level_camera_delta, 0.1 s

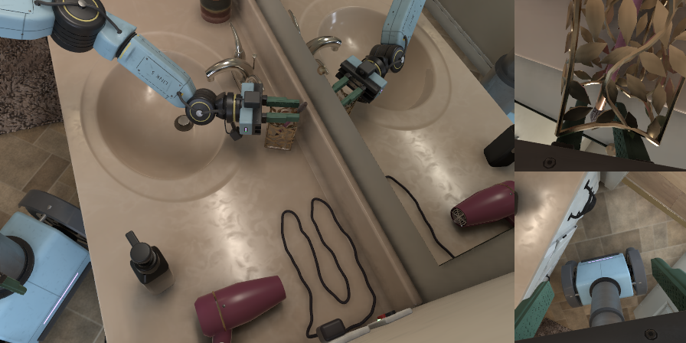R -339 603 59, 0 100 0, -40 0 -92, 110. L 133 692 531, 100 -5 -3, 3 -4 100, 28. Camera 813, 6 88 47, 100 -7 0

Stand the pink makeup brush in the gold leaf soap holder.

L488494500500500500506
